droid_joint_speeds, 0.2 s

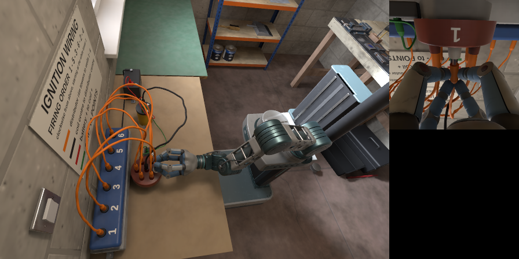R joints -106 98 60 103 40 -75 -8, 636 158 973, 99 -2 10, -5 73 68, 14, tips 0 -19 155, 20 0 156, 0 14 157, -14 0 157. Torso joints 581. Base. Camera 638 479 1715, -20 -53 -83, -98 15 14

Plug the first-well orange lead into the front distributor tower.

[0.03, -0.03, -0.05, 0.05, -0.02, -0.01, -0.01, 1.00, 0.000, -0.032, 0.021, 0.040, 0.000, 0.034, 0.000, 0.053, 0.038, -0.051, 0.000, 0.039, 0.000, 0.000, 0.000, 0.00]
